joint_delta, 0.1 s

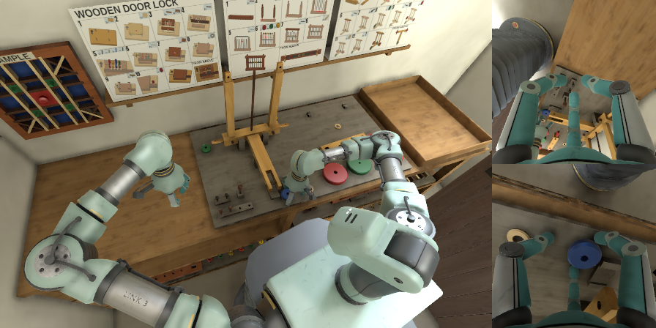R joints 70 47 -91 123 101 -101 43, 389 -203 835, 0 0 -100, 42 91 0, 71, tips 0 -43 147, 38 22 147, -38 22 146. L joints 109 46 -98 106 141 -113 -38, 474 233 1074, 0 0 -100, 71 71 0, 27, tips 0 22 146, 19 -11 146, -19 -11 146. Torso joints 382. Base. Camera 58 215 1780, 49 -28 -83, -47 -88 2

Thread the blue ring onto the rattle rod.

R500500500500500500500493t500503500i497498500m503498500 L500500500500500500500501t500500500i500500500m501500500 B500500500
